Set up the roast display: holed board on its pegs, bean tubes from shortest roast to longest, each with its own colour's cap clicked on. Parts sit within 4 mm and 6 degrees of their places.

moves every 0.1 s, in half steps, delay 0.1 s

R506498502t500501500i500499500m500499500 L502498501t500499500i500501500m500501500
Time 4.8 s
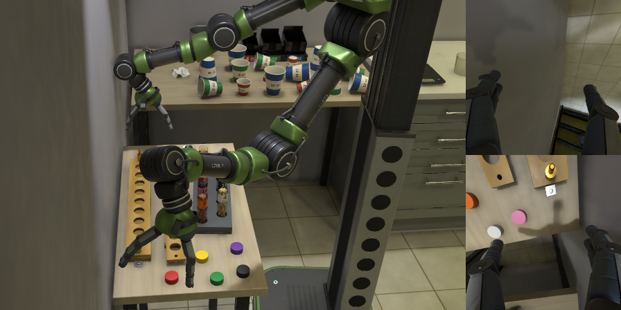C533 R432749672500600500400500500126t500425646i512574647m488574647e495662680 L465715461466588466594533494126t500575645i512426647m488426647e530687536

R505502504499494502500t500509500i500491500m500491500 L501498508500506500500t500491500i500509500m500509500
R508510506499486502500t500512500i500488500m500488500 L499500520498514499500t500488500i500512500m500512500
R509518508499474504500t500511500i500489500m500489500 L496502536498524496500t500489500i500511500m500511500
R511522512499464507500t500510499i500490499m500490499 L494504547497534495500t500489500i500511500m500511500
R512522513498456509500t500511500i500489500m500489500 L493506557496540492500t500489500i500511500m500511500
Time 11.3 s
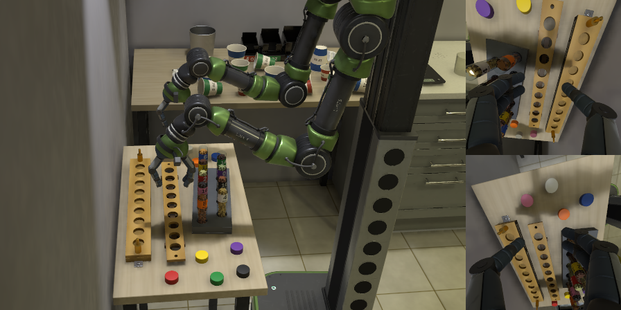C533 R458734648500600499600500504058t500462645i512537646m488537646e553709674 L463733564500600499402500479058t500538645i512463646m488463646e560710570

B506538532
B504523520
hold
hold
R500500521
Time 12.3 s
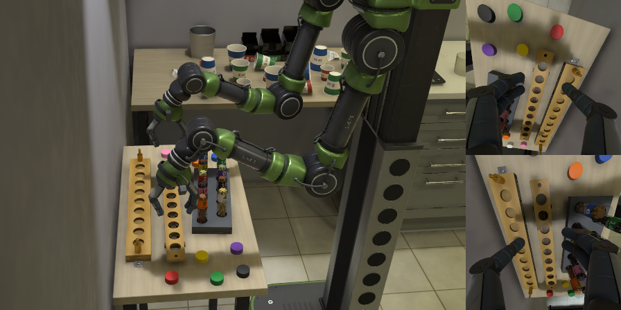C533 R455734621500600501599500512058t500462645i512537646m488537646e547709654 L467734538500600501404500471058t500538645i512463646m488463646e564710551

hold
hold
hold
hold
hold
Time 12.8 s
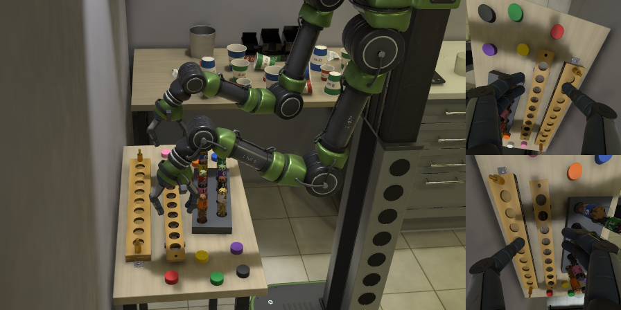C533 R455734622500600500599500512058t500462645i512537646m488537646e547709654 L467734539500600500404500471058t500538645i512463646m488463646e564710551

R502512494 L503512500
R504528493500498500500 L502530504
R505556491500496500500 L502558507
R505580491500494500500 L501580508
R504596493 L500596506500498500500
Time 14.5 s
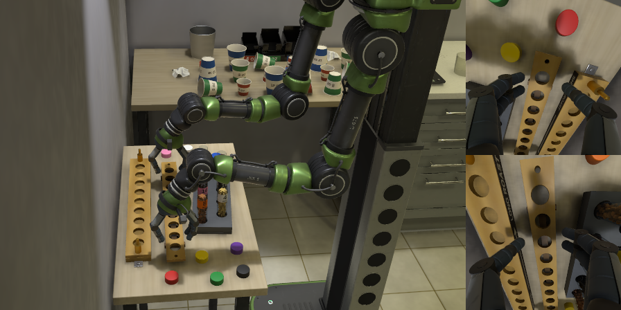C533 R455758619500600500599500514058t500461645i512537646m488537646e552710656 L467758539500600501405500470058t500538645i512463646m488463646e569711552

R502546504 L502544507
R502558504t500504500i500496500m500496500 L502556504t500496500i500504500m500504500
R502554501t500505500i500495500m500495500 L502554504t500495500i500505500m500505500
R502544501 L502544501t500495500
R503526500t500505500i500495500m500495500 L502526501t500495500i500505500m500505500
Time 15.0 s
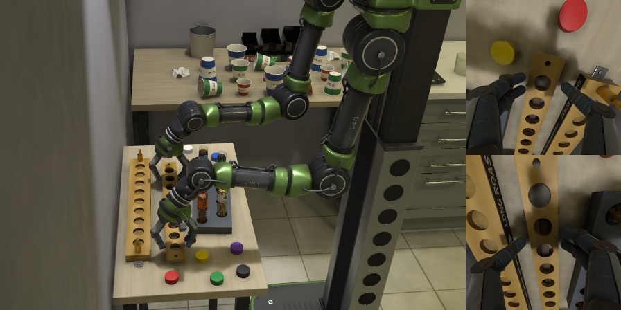C533 R455767620500600501599500515054t500464645i512535646m488535646e552710656 L467766540500600500404500471054t500536645i512465646m488465646e570711552

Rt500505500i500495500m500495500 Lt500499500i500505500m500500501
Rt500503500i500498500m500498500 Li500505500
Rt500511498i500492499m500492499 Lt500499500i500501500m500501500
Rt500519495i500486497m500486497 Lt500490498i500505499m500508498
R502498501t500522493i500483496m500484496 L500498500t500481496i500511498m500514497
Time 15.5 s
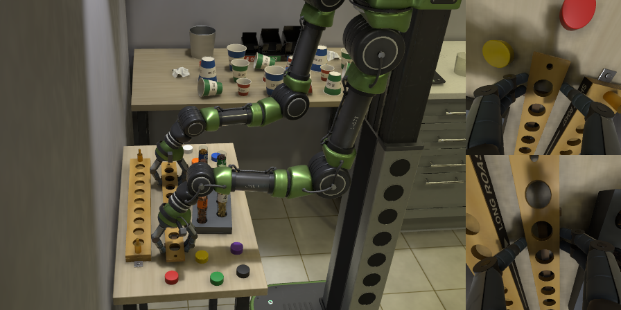C533 R456770620500600500599500514047t500467645i512531647m488531647e553710656 L467770540500600500404500471050t500534646i512469647m488466647e570711552

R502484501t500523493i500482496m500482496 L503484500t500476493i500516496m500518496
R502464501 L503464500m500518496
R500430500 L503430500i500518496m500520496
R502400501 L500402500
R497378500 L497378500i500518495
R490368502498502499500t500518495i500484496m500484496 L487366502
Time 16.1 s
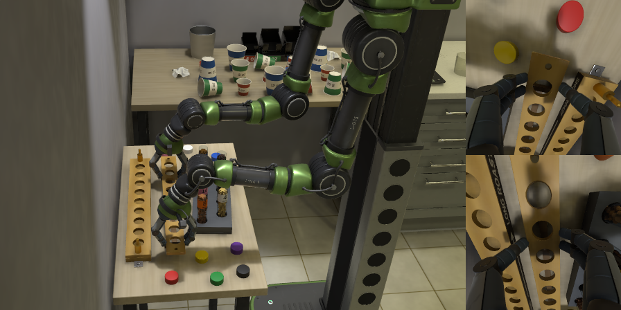C533 R455761620500600500599500514036t500474643i512527646m488527646e552710656 L467761540500600500404500471047t500531645i512469647m488466647e570711552

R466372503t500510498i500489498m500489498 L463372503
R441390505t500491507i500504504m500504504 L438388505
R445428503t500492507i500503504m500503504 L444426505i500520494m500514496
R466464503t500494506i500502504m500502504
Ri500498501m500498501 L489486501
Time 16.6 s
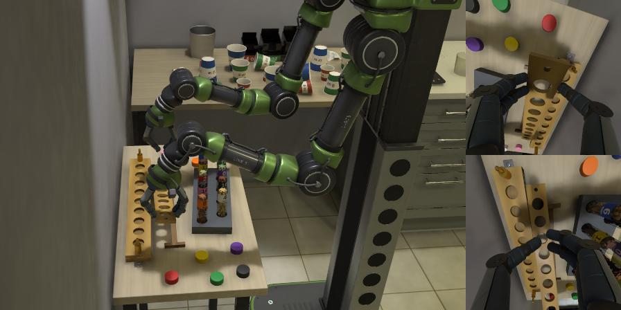C533 R448737620500600500599500514012t500486644i512515645m488515645e542708652 L459737540500600500404500471044t500531645i512469647m488470647e558708551

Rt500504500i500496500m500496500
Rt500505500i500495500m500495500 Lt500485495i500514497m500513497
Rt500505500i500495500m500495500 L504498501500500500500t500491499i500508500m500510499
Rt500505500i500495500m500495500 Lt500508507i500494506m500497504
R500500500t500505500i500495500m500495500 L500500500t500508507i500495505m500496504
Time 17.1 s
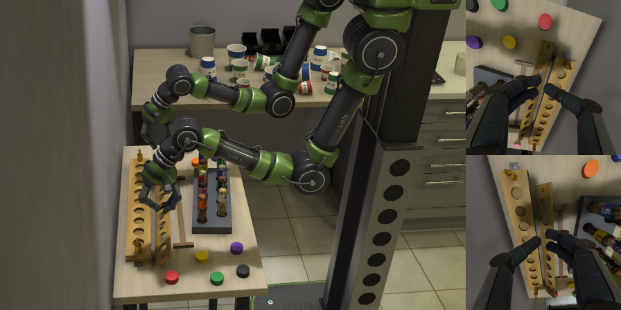C533 R447736620500600500599500514005t500489645i512510647m488510647e541707652 L457736540500600500404500471002t500508638i512490641m488487642e556708551

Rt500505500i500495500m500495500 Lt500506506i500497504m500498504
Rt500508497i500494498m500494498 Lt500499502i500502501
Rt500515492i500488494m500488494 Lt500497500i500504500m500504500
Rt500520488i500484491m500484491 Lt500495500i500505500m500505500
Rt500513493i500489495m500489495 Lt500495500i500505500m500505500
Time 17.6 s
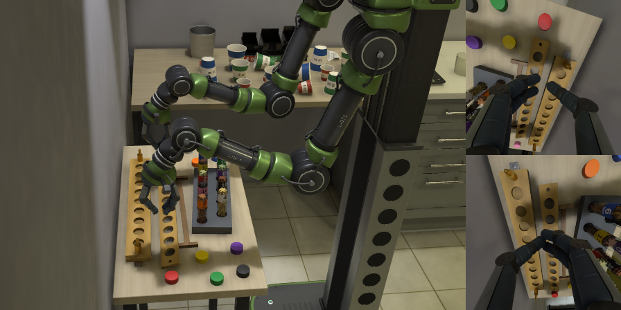C533 R446736620501600500599499514000t500496644i512504646m488504646e541707652 L457736540500600500404500471010t500513645i512487647m488486647e556708551

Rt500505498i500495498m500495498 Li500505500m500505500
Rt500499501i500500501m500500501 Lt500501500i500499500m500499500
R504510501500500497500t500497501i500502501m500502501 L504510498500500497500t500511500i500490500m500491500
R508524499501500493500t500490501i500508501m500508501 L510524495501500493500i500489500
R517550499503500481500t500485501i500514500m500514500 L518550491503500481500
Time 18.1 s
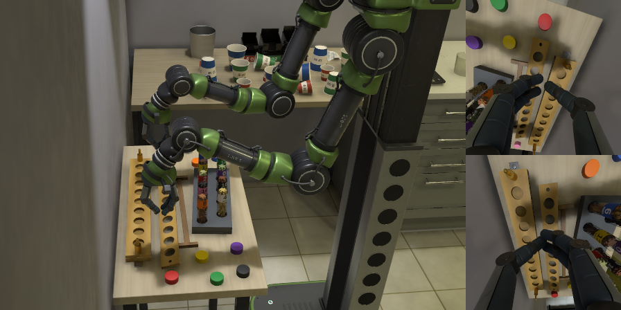C533 R446736620501600500599499514000t500496644i512504646m488504646e541707652 L457736540500600500404500471005t500512645i512490647m488488647e556708551

R523574498505500470500t500485501i500514500m500514500 L523572488505500470500
R525588498505500463500 L527588486505500463500
R525592498504500461500t500496500i500504500m500504500 L526592488504500461500
R524582499505500470500 L525582492503500469500
R521566502503500481500 L521566497
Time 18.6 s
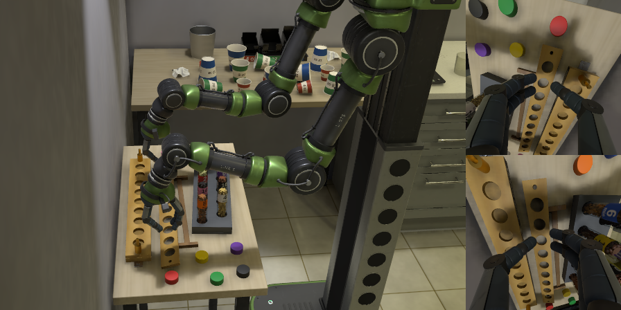C533 R451751620521598503597479513021t500480645i512518646m488518646e537706651 L462750538520598503406520472022t500520645i512481647m488481647e552707550

R517542501 L516540500502500491500
L512520502
L507506501
hold
hold
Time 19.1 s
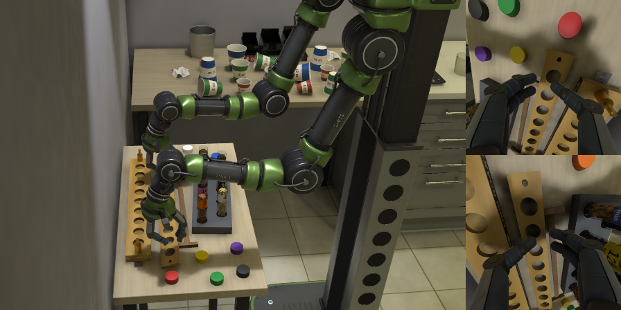C533 R454760620529596504595471513021t500480645i512518646m488518646e536705650 L465759538529596504408529472022t500520645i512481647m488481647e551706550

hold
hold
R506506502 L504506501499500502500
R509514502500500503500 L509514502497500503500
R513526503499500504500 L512526505499500504500
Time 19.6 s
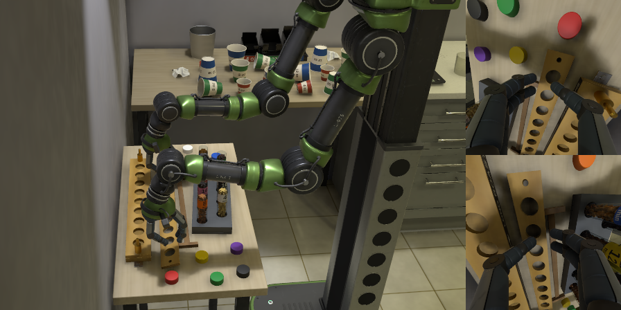C533 R454760620529596504595471513021t500480645i512518646m488518646e536705650 L465760538529596504408528472022t500520646i512481647m488481647e551706550

R514534502500500506500 L515534504499498504500
R516536503499500504500 L515538504499498504500
R513536503 L513538503
R510530503 L510530503
R509524502 L507524501
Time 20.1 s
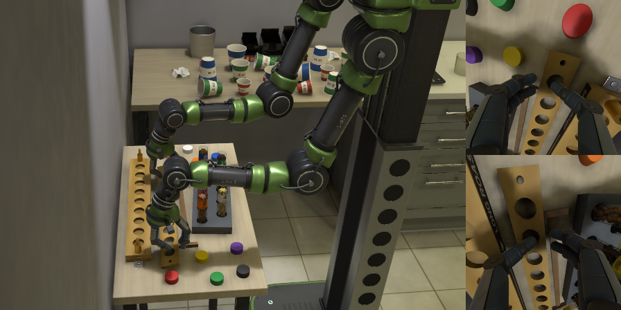C533 R456767620526596504596474513021t500480645i512518646m488518646e539707652 L467767538526596503408526471022t500520645i512481647m488481647e555707550

L507514501
R504506501
hold
Rt500503500i500497500m500497500 Lt500496500i500504500m500505500
Rt500504500i500496500m500496500 Lt500495500i500505500m500506500
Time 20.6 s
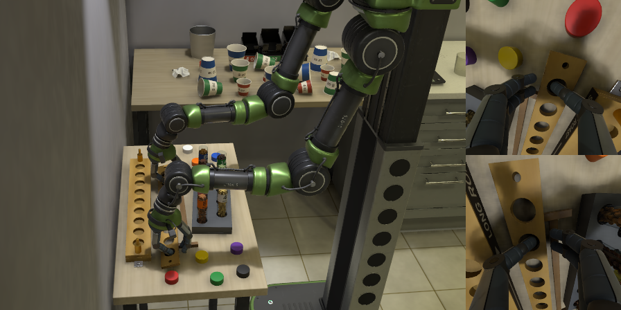C533 R457770621526597503596474513021t500480645i512518646m488518646e540707652 L468770538526597503408526471022t500520645i512481647m488481647e556708550

Lt500495500i500505500
Rt500504500i500496500m500496500 Lt500495500i500505500m500506500
Rt500504500i500496500m500496500 Lt500495500i500505500m500506500
Rt500504500i500496500m500496500 Lt500495500i500505500m500506500
Rt500504500i500496500m500496500 Lt500500499i500505500m500501499
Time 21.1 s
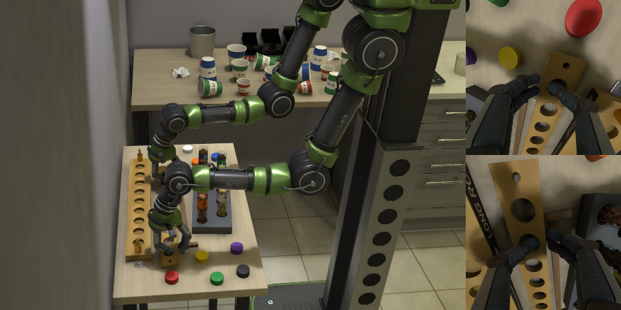C533 R457770621526597503596474513011t500485645i512513646m488513646e540707652 L468770538526597503408526471009t500514646i512487647m488487647e556708550

Rt500499500i500496500m500496500 Li500505500
Rt500501500i500499500m500499500 L502500501i500505500
Rt500510496i500493497m500493497 Lt500493498i500503498m500507498
Rt500521490i500487494m500487494 Lt500483493i500510495m500514495
Rt500527485i500481490m500481490 Lt500474487i500517491m500520491
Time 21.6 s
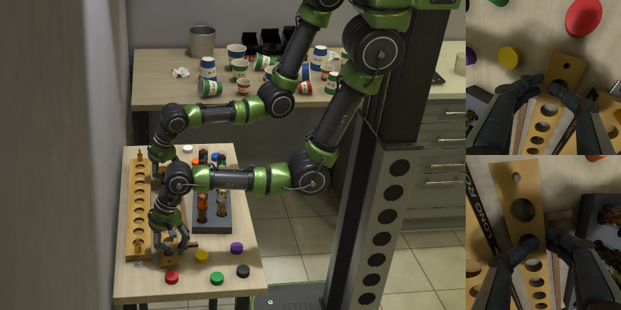C533 R457770621526597503596474513007t500487645i512511647m488510647e540707652 L468770538526597503408526471007t500515645i512492647m488488647e556708550

Lt500473485i500519489m500522489
Ri500480490m500480490 Lt500475486m500523489
Rt500524487 Li500520489
Lt500476487
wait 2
R501496498 L502496501
R503486500 L503484500
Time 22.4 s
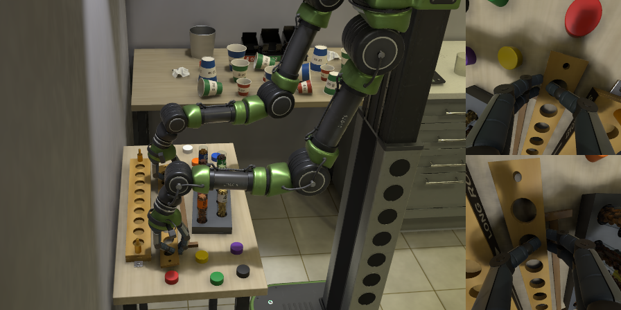C533 R457770621526597503596474513004t500489644i512510646m488510646e540707652 L468770538526597503408526471004t500511644i512493646m488489647e556708550

R503470500 L503470500
R503450500499500504500 L502450501499500504500
R502432501499500510500 L502432501499500510500
R497418503499500517500 L497418503499500517500
R490412505496500523500 L490412505496500523500
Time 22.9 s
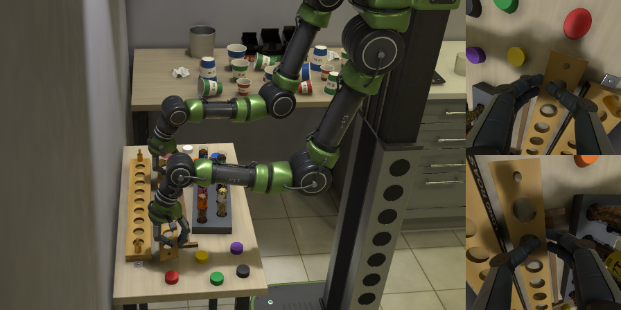C533 R457762621523597503596477513004t500489644i512510646m488510646e541707652 L467762538523597503407523471004t500511644i512493646m488489647e557708550

R474418509496500526500 L473418511495500527500
R456432515497500529500 L453432515495500527500
R434454520496500526500 L432456518496500526500
R421478522498500521500 L418478522498500521500
R415500523 L415500523498500514500
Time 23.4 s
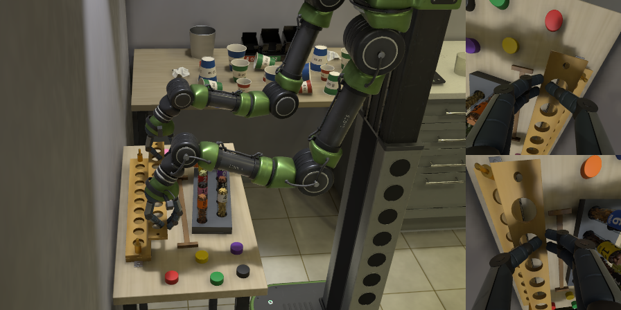C533 R448748623505600500599495514004t500489644i512510646m488510646e544708654 L459748541505600500404505471004t500511644i512493646m488489647e558708551

R424516522 L422514521
R446524514 L446524514
R471528510 L472528508
R492520504 L492520504
R500508503500500503500
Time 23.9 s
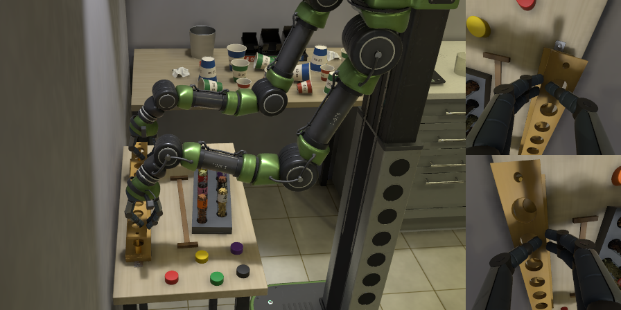C533 R435752626501600500599499513004t500489644i512510646m488510646e535705653 L446752544501600499404500471004t500511644i512492646m488489647e549705552

hold
hold
hold
hold
hold
